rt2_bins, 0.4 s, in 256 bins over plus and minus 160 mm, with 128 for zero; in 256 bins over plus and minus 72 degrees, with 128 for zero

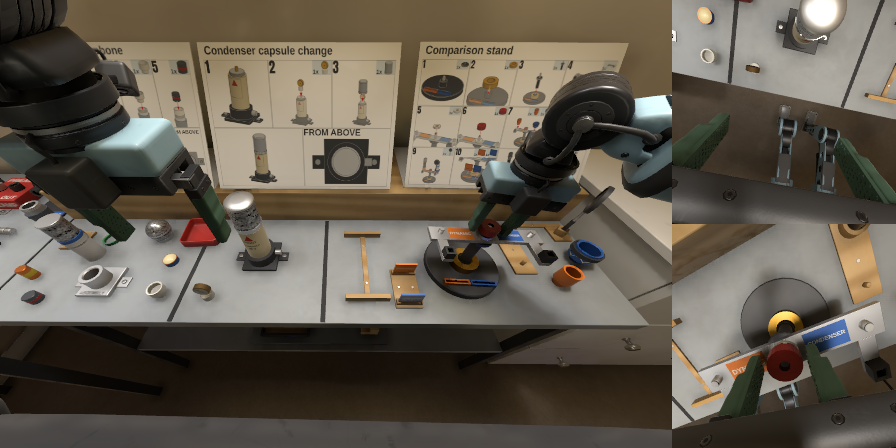R 496 -281 147, 1 1 -100, -20 -98 -1, 45. L 383 199 262, 0 0 -100, 0 -100 0, 110. Base. Head 1 49. Camera 217 1 465, 66 1 -75, 2 -100 0

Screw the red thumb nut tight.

0 128 128 128 127 128 206 244 128 128 128 128 128 128 0 128 128 128 128 128
